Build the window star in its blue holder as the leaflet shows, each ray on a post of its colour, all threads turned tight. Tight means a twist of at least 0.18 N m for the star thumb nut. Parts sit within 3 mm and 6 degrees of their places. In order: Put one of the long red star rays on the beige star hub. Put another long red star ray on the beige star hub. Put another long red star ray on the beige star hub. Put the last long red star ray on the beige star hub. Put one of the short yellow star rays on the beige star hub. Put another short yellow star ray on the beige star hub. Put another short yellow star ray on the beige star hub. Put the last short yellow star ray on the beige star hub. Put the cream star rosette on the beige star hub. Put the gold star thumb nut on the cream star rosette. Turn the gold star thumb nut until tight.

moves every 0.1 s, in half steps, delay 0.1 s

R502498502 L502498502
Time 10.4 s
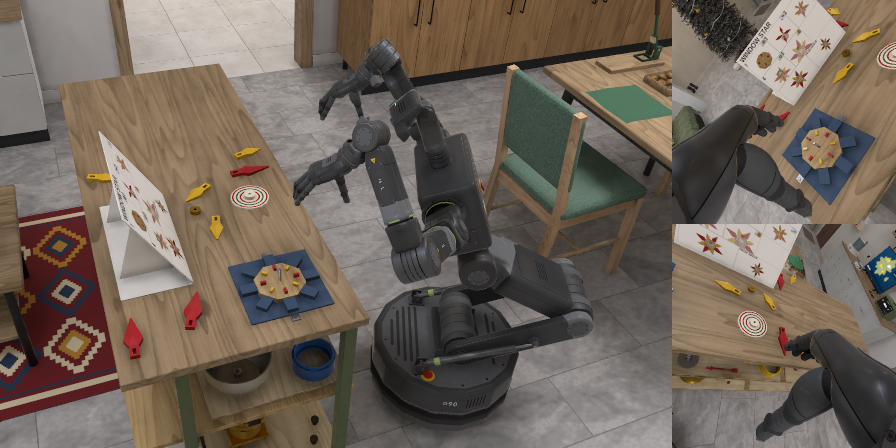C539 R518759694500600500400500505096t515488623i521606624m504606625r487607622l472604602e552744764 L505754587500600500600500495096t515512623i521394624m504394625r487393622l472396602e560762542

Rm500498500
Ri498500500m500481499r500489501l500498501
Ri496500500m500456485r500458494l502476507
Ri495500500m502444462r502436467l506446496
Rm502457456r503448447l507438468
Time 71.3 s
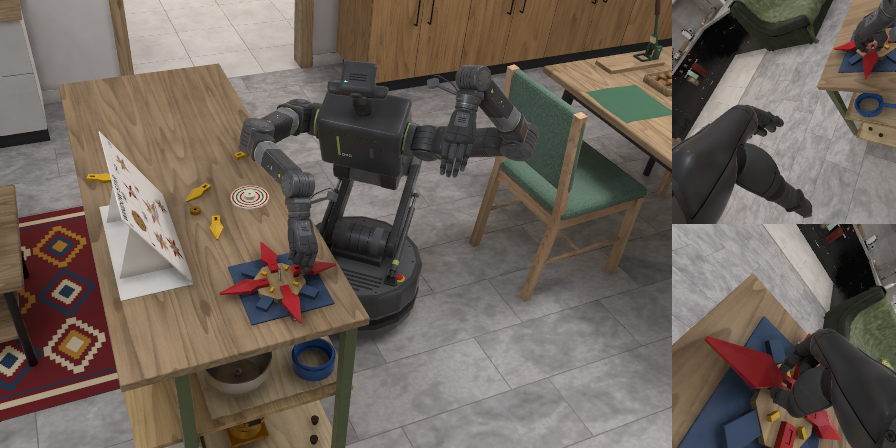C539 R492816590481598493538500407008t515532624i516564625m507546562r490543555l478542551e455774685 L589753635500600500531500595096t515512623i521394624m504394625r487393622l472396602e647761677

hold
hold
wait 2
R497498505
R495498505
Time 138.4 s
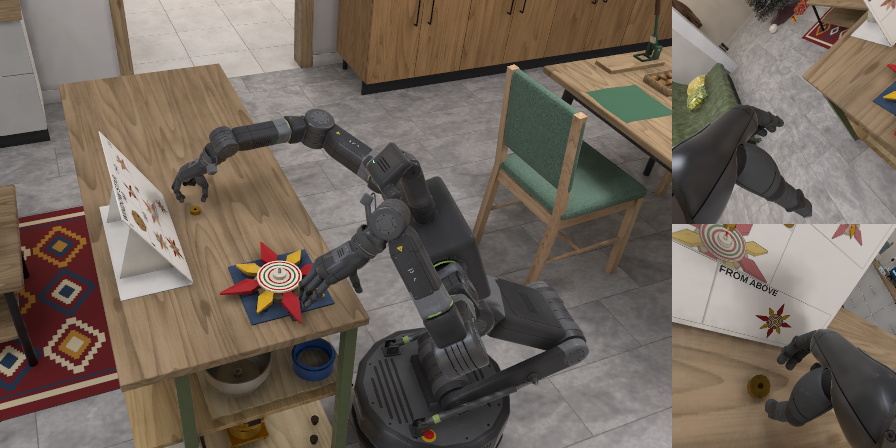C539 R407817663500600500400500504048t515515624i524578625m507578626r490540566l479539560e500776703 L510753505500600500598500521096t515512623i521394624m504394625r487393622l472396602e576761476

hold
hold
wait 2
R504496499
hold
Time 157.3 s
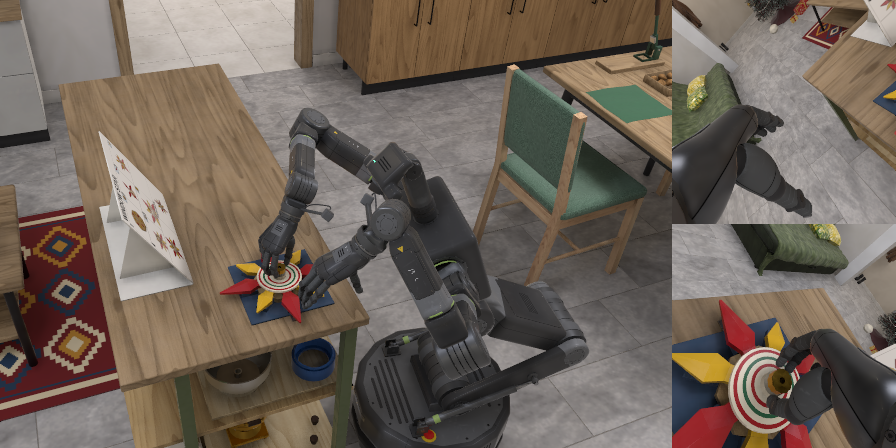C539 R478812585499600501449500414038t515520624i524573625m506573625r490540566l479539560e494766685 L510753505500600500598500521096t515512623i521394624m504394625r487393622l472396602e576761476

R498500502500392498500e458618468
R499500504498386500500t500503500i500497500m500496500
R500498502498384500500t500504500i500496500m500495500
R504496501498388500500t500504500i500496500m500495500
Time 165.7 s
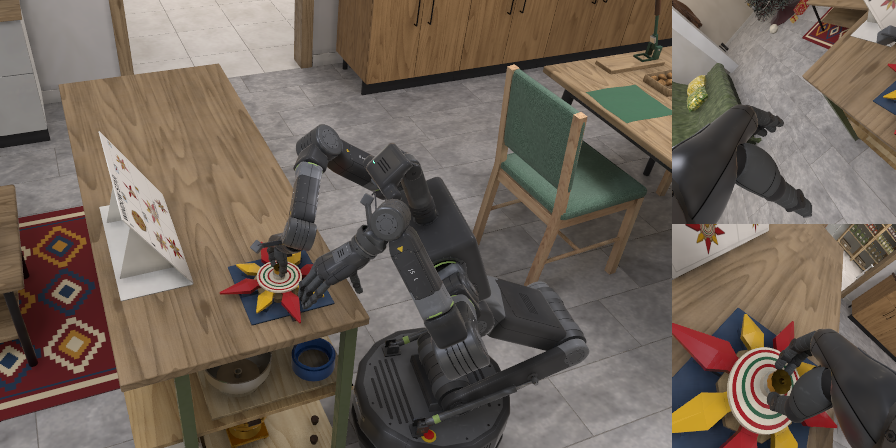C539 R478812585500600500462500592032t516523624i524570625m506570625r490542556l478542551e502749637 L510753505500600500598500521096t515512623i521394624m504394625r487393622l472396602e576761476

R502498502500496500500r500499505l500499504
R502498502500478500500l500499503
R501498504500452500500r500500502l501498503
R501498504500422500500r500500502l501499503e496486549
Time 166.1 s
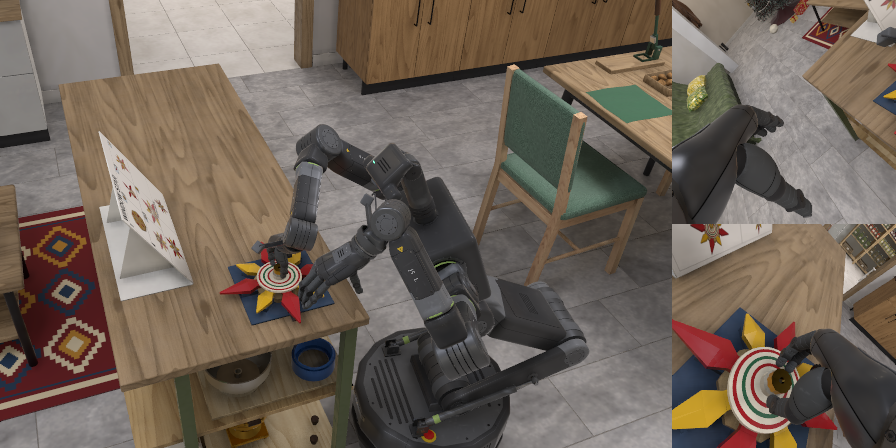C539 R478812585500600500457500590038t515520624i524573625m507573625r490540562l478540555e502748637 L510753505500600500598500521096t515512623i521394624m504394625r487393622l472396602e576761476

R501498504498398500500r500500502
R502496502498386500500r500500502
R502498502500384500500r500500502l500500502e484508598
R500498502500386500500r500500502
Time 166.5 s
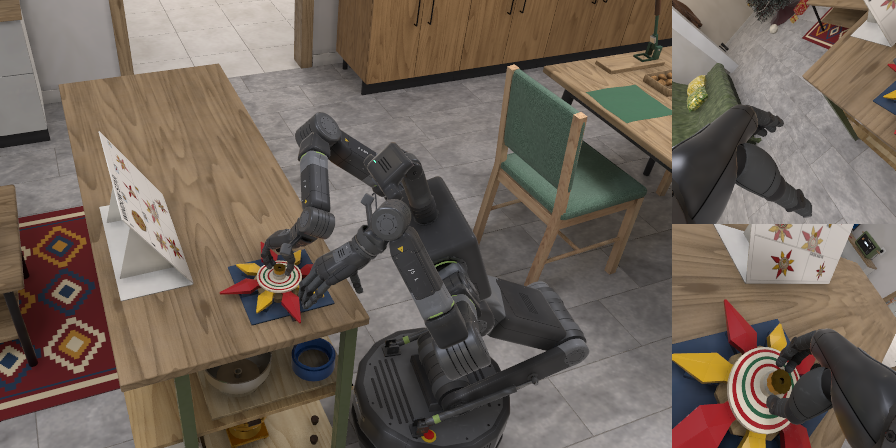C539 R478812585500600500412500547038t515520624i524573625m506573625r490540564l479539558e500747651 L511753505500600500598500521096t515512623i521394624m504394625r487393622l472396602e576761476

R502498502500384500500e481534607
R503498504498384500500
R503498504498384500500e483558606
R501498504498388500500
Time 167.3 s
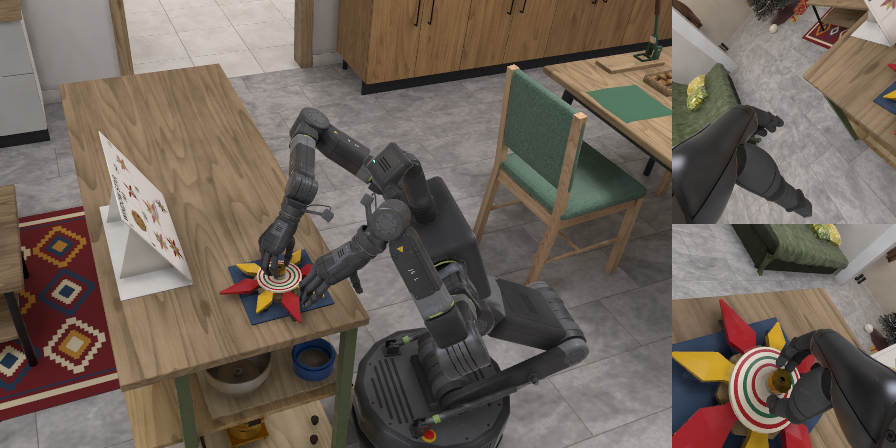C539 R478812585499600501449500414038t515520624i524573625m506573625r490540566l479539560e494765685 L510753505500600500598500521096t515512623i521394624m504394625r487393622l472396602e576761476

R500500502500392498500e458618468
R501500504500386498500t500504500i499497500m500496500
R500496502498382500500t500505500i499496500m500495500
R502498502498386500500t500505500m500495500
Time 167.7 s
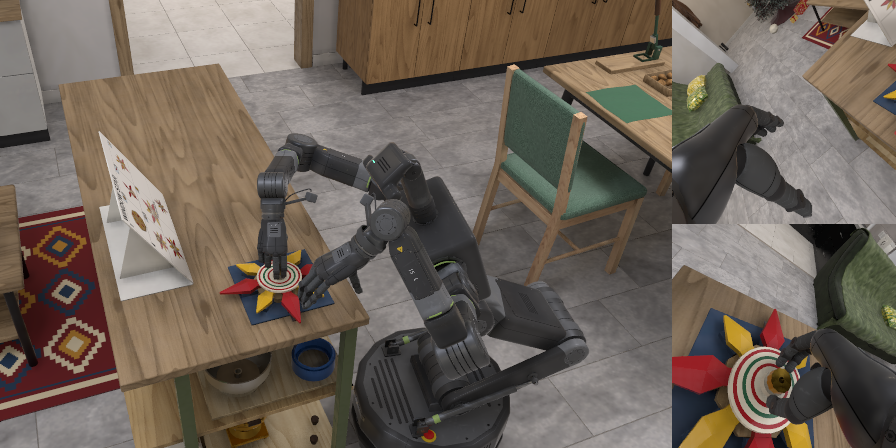C539 R478812585500600501518501402037t515521624i524573625m506573625r490540566l479539560e487785681 L510753505500600500598500521096t515512623i521394624m504394625r487393622l472396602e576761476

R502500502500402500500t500504500i500496500m500495500
R502500502500428500500t500504500i500496500m500495500
R502498502500460500500t500499500m500499500
R502498502500492500500t499501499i500501500m500499499
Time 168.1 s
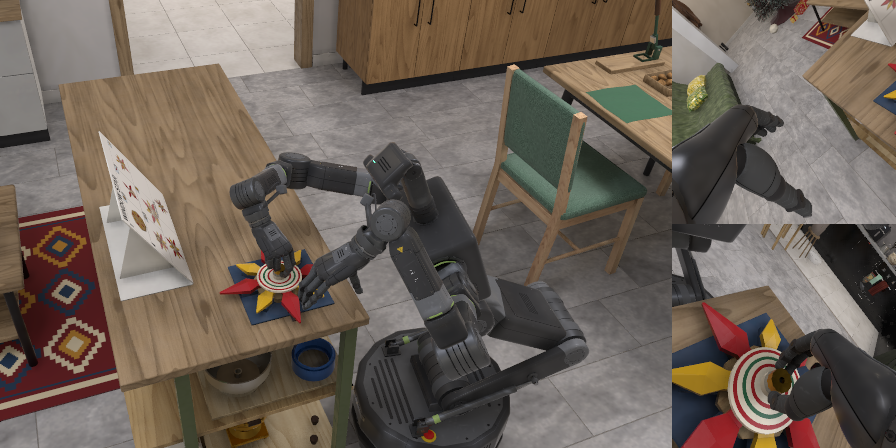C539 R478812585500600499575500433027t516525625i523568625m506567626r490540566l479539560e483790666 L510754505500600500598500521096t515512623i521394624m504394625r487393622l472396602e576761476

R503498504502528500500t500507499i500498500m500497499r500500499l500501499e502492524
R501498504502560500500t501513497i500496499m500494498r500500497l501500497
R501498504500590502500t502516496i499494498m500492497
R502498502500608502500i499494498r500500497l501501497e520476584
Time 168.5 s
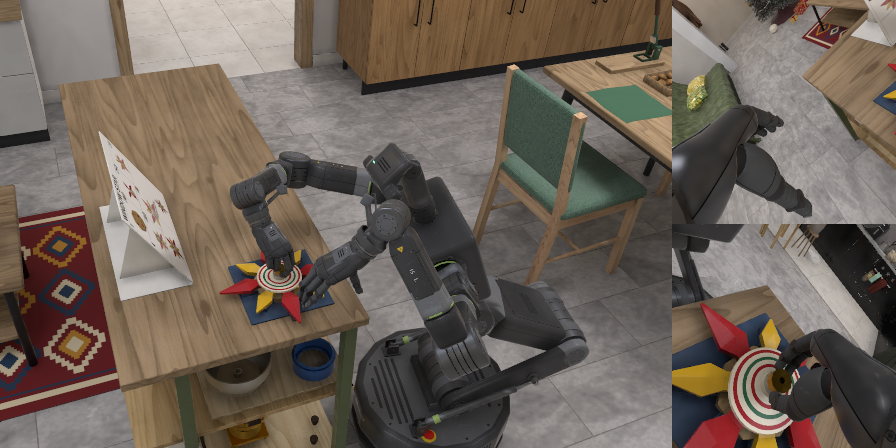C539 R478812585500600500566500425026t514526624i524567625m507567625r490540565l479539559e484789669 L510753505500600500598500521096t515512623i521394624m504394625r487393622l472396602e576761476

R502496502498614500500i499493498m499491497r500500497l501500497
R502496502498612500500
R502496502498610500500r500500497l500500498
R502496502498608500500r500500497l500500498e518438511
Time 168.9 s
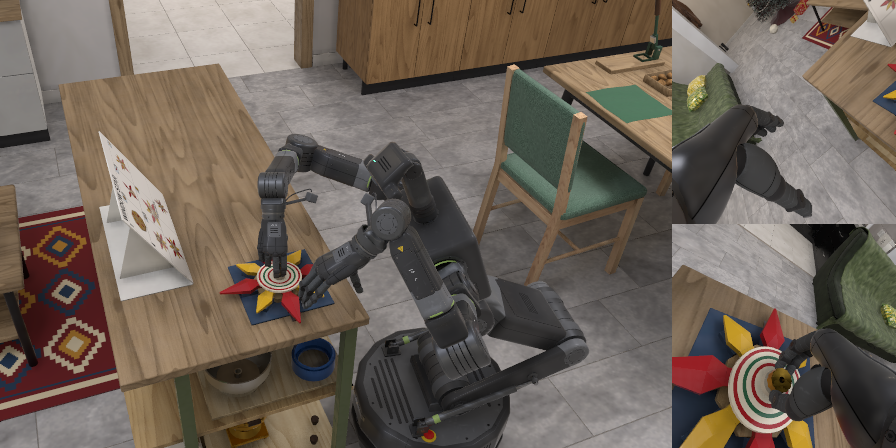C539 R478812585500600501498501400024t515527624i524567625m506566625r490540561l479539555e488783683 L511753505500600500598500521096t515512623i521394624m504394625r487393622l472396602e577761476

R502496502498606500500
R502496502500606500500r500501497l500501498
R502496500500608502500
R502496500500614502500e505436418
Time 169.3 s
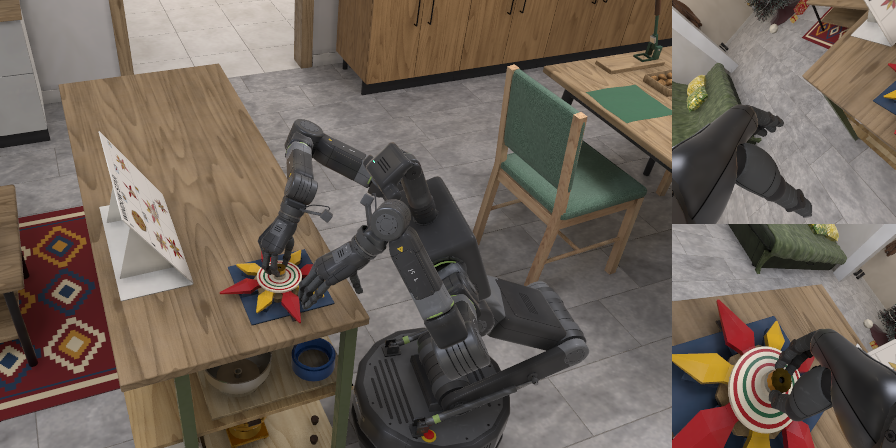C539 R478812585501600500433501426024t515527624i524567625m506566625r491540558l479539553e491772682 L510753505500600500598500521096t515512623i521394624m504394625r487393622l472396602e576761476

R500498500500616502500
R500496500500616502500i499494499r499501499l500501499e510448391
R500498502502618502500e522442389
R500496502502618500500e530446390
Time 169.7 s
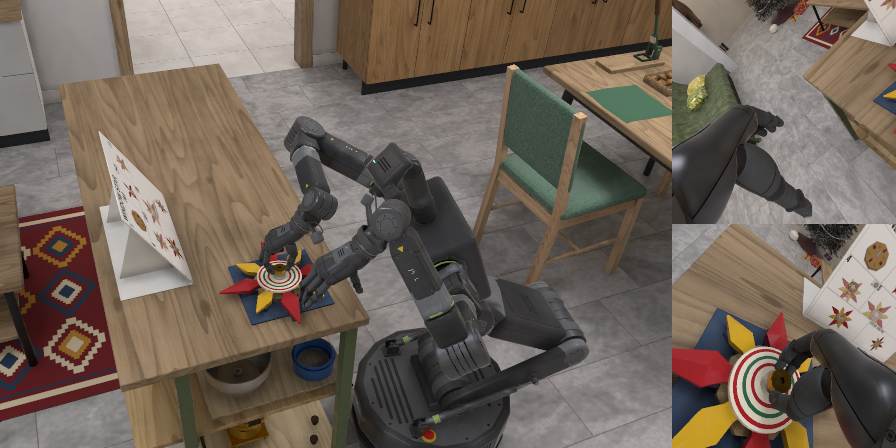C539 R478812585501600499400501495024t515526624i523566625m506565625r490541557l479541552e491761665 L510753505500600500598500521096t515512623i521394624m504394625r487393622l472396602e576761476

R502498502502618500500e537452395
R500498502502618500500t502513497m500494498r500501500e542458398
R500496502502604502500t501506499i500498499m500497499e539470415
R500496502500586500500t500499500i500501500m500501500r500499500
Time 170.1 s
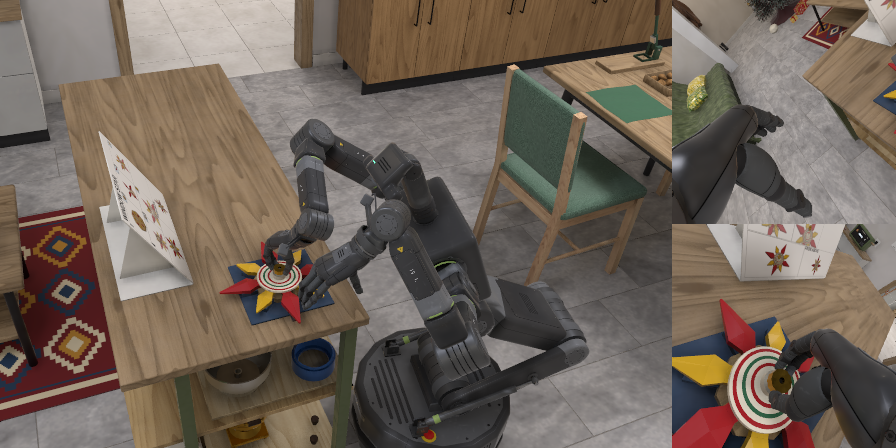C539 R478813585500600500426500568024t515526624i523566625m506565625r490542556l478541551e498751645 L510753505500600500598500521096t515512623i521394624m504394625r487393622l472396602e576761476

R500498502500554500500r500499500
R500498502500526500500t500498500i500502500m500501500
Rt501499500i500503500m500502500
Rt501497500i500504500m500504500
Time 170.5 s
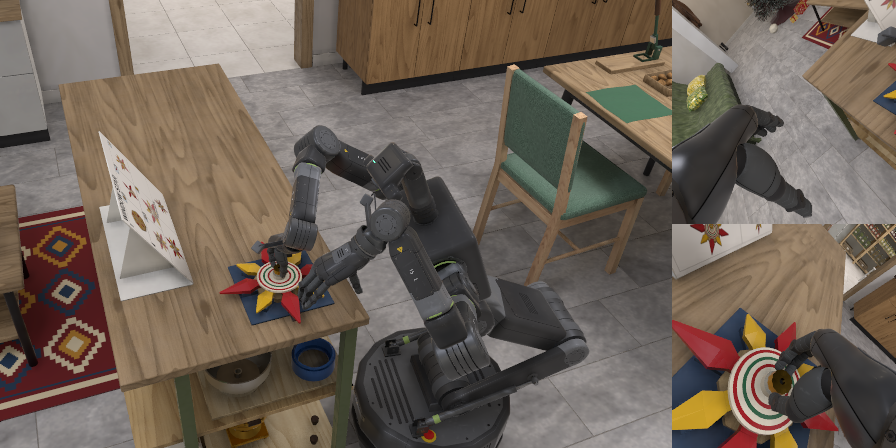C539 R478812585500600500460500592028t514524624i523567625m506567625r490541556l478541551e501750637 L510754505500600500598500521096t515512623i521394624m504394625r487393622l472396602e576761476

Rt501496500i500504500m500506500r500499504l500500503
Ri500503500l500499503
Rt500499500i500502500r500499507l501498506
R502498502500482500500l500499503
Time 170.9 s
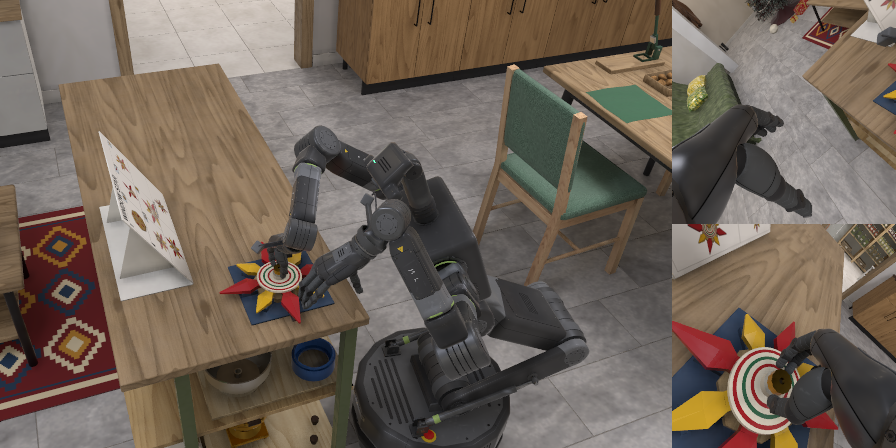C539 R478812585500600500461500592037t515520624i523572625m506572625r490540559l478541553e501750637 L510753505500600500598500521096t515512623i521394624m504394625r487393622l472396602e576761476

R502498502500456500500r500500504l500500503
R503496504500424500500r500500502l500500502e498486547
R501496504500400500500r500500502
R503496504498386500500e490494587
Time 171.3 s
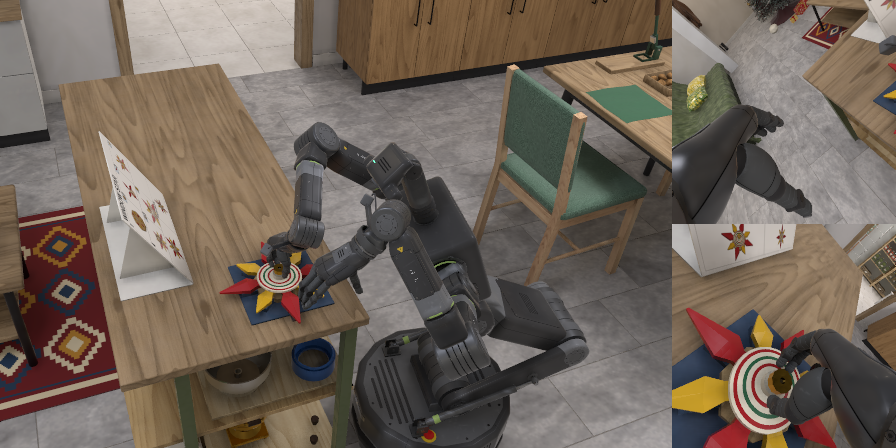C539 R478812585500600500438500578038t515520624i523573625m506573625r490540564l478540557e500749642 L510753505500600500598500521096t515512623i521394624m504394625r487393622l472396602e576761476

R502498502500384498500r500500501l500500501
R502498502500384500500e483518604
R500498502500384500500
R503498504498384500500
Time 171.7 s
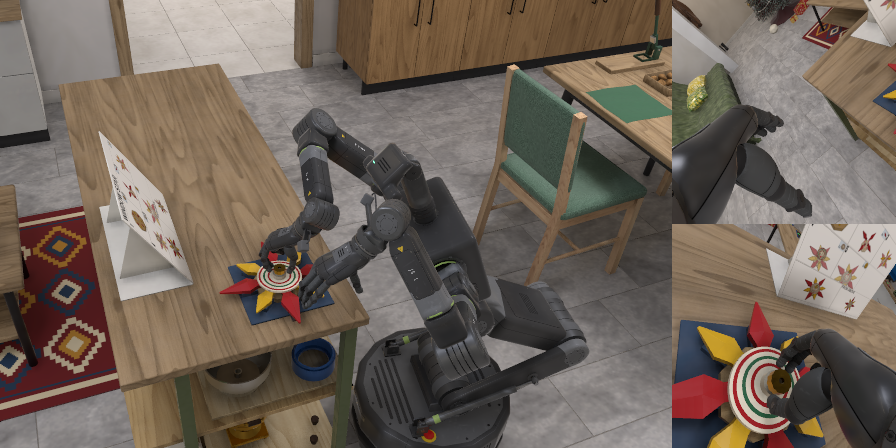C539 R478812585501600501401500512038t515520624i523573625m506573625r490540566l478540559e498749660 L510753505500600500598500521096t515512623i521394624m504394625r487393622l472396602e576761476

R503500504498384500500l501499501e484558602
R500500502498388500500
R500498502500394498500
R500498502500398498500
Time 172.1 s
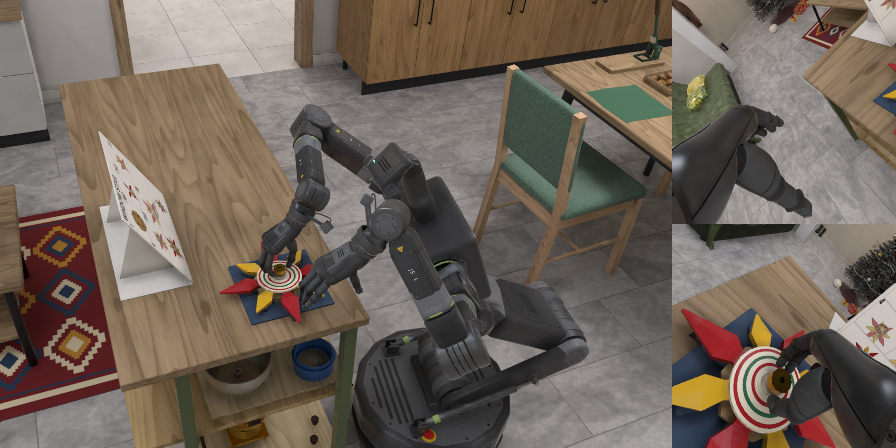C539 R478812585500600501421500438038t515520624i523573625m506573625r490540566l479539560e495759680 L510753505500600500598500521096t515512623i521394624m504394625r487393622l472396602e576761476

R498498502498400498500
R498498502498400498500e466604502
R500498502498394498500
R501500504500392500500t500503500i500498500m500497500
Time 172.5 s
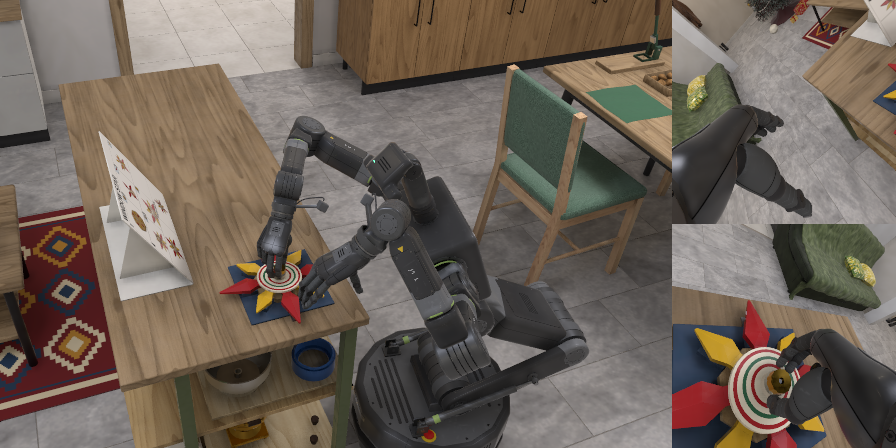C539 R478812585500600501479501402038t515520624i523573625m506573625r490540566l479539560e491775685 L510753505500600500598500521096t515512623i521394624m504394625r487393622l472396602e576761476

R500498502500388500500t500505500i500496500m500495500
R502498502500388500500m500495500
R504500499500400500500t500504500i500496500m500495500
R502498500500420500500t500504500i500496500m500495500
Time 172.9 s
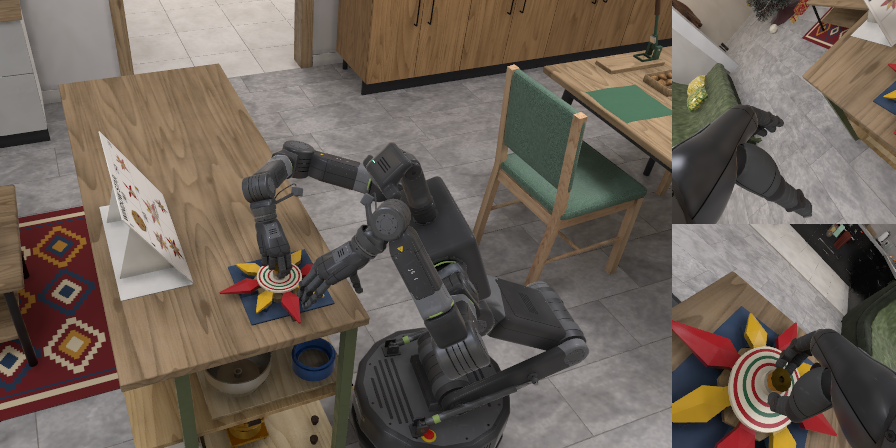C539 R478812585500600500551500414030t515524624i523570625m506569625r490540566l479539560e485787674 L510753505500600500598500521096t515512623i521394624m504394625r487393622l472396602e576761476

R502498502500452500500t500504500i500496500m500495500
R503498504500486500500t499500500i500501500m500499500
R501498504500524500500t500506499i500499500m500498499l500500499e504494524
R501498504500554500500t501512497i500496499m500495498r500500497l500500498
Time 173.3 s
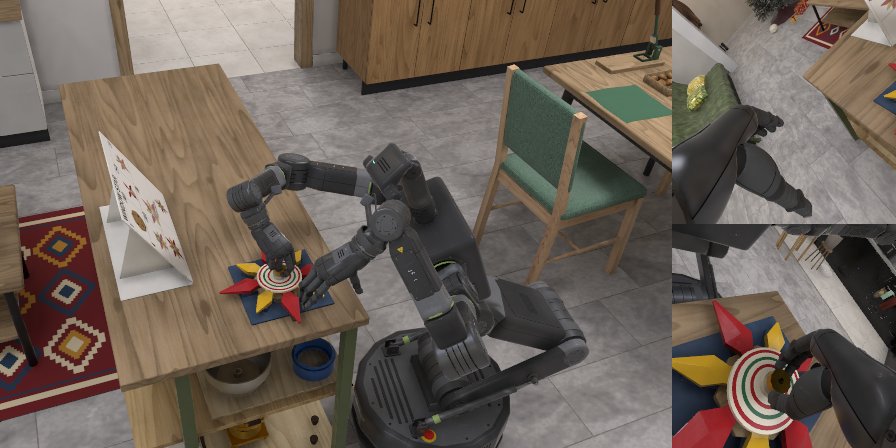C539 R478812585500600500579500438027t515525625i524567625m506566626r490540566l479539560e483789664 L510753505500600500598500521096t515512623i521394624m504394625r487393622l472396602e576761476

R501498504500584500500t502515496i499493498m500493497l501500497
R502500502500604500500r500500497e517478580
R502498502500612500500t503514497i499492499m500491497r500500497l501501497
R502498502500612500500i499493498r500500497
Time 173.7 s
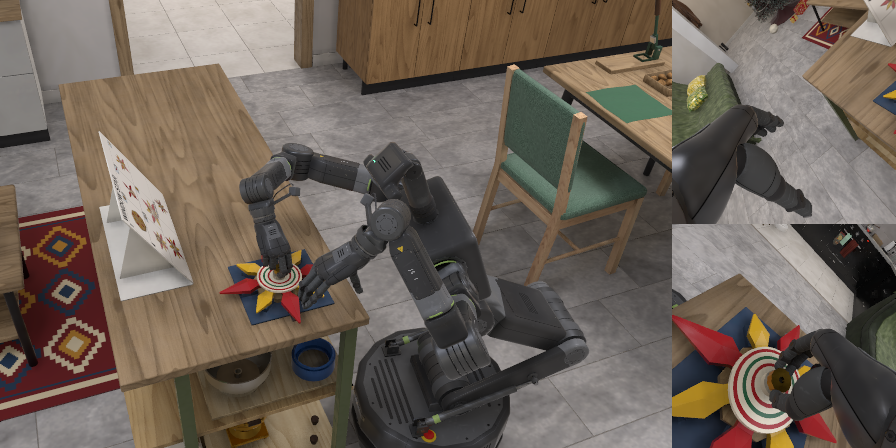C539 R478812585500600501539501408024t514527624i524567625m506566625r490540563l479539557e486786677 L510753505500600500598500521096t515512623i521394624m504394625r487393622l472396602e576761476

R502498502498610500500l500500498
R502498502498610500500t502514496r500500497l500500498e523434518
R502498502498608502500
R502498502500608502500i499493499r500501497l500501498
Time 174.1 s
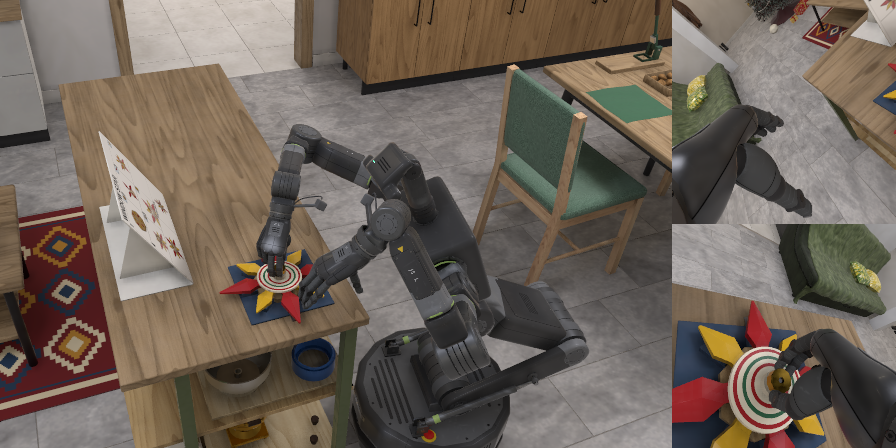C539 R478812585501600501467501406024t515527624i524566625m506565625r490540560l479539554e490776685 L510753505500600500598500521096t515512623i521394624m504394625r487393622l472396602e576761476

R502498502500608500500
R502498500500612500500e507436420
R502498500500616502500t503514496r500501499l500501499
R502498502500618502500
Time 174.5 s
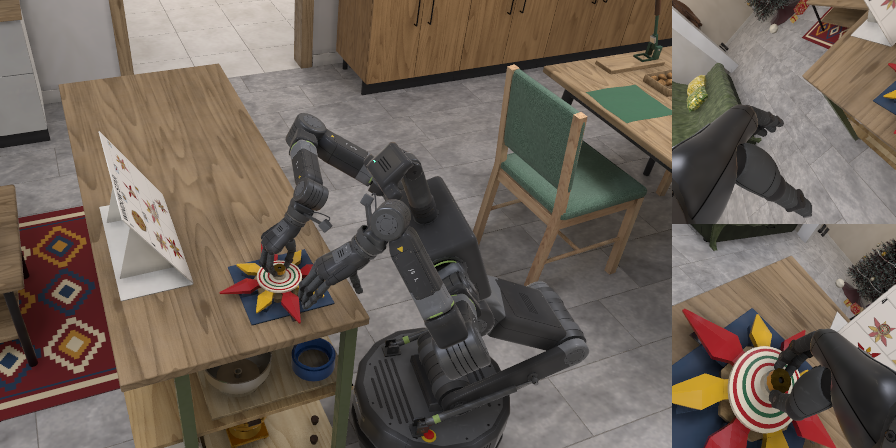C539 R478812585501600500412501453024t515527624i524566625m506565625r490541557l479540552e492763676 L510753505500600500598500521096t515512623i521394624m504394625r487393622l472396602e576761476

R500498502500618502500e512460391
R500498502502616502500t503515496r499501499l500501499e518466390
R502498500502618500500e530462388
R502500500502618500500e536466397
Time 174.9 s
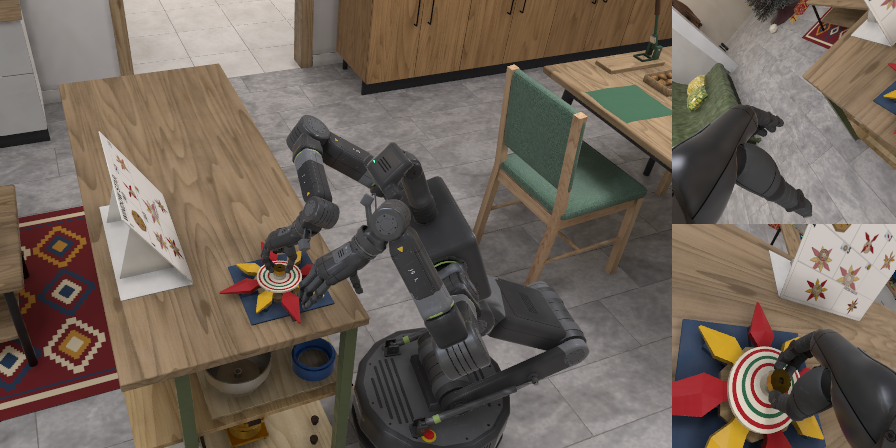C539 R478812585501600500405501530024t515526624i524566625m506565625r490541557l478541552e494755656 L510753505500600500598500521096t515512623i521394624m504394625r487393622l472396602e576761476

R500498502500608502500t501508498i499497499m500497499e536472411
R500498502500592502500t501500500i500499500m500499500r501500501l500499501e529484428
R500498502500562500500t500499500i500501500m500501500
R500498502500532500500t501499500i500502500m500502500
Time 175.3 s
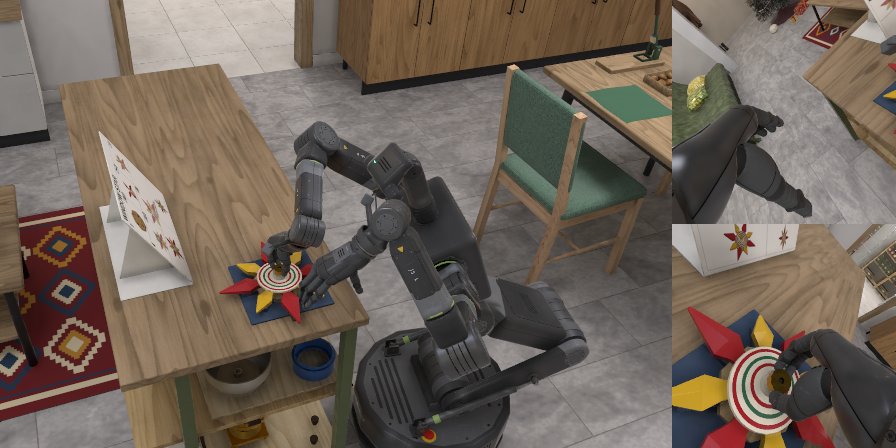C539 R478812585500600500448500586025t514526624i524566625m506565626r490542556l478542551e501749640 L510753505500600500598500521096t515512623i521394624m504394625r487393622l472396602e576761476

Rt501498500i500503500m500502500
R502498502t501498500i500503500m500503500
Rt501494500i500505500m500506500r500499502l501499502
Rt500496500r500497503l501498503
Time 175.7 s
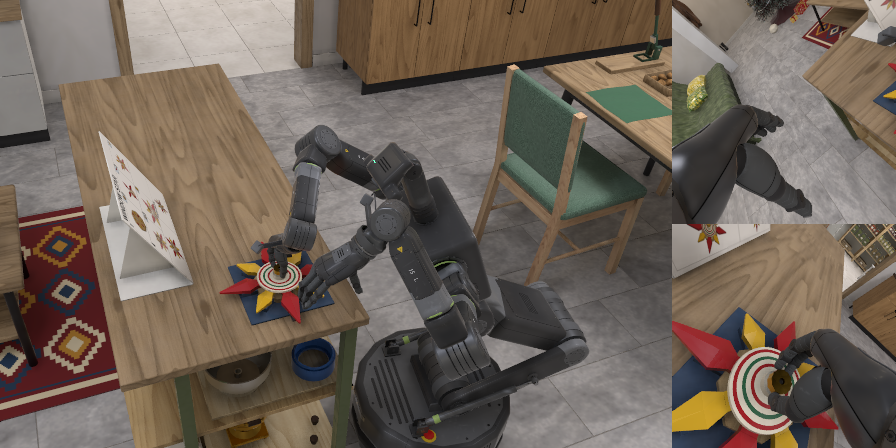C539 R478813585500600500461500592030t515523624i524569625m506568626r491542557l478541552e501749637 L510753505500600500598500521096t515512623i521394624m504394625r487393622l472396602e576761476

Rt500498500r499499506l501499505
R500498502500496500500l500499504
R500498502500474500500r500500503l500500503
R500498502500446500500r500500502l500500502e501488528
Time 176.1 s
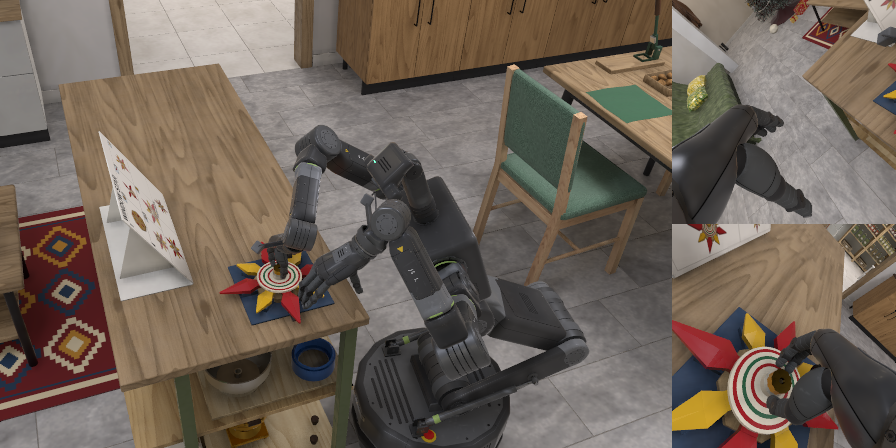C539 R478813585500600500460500592038t515520624i524573625m506573626r490540562l479539557e501749637 L510753505500600500598500521096t515512623i521394624m504394625r487393622l472396602e576761476

R503496504500416500500r500500502
R503496504500396500500l500500502
R503498504500386500500r500500502e486498589
R502498502498384500500
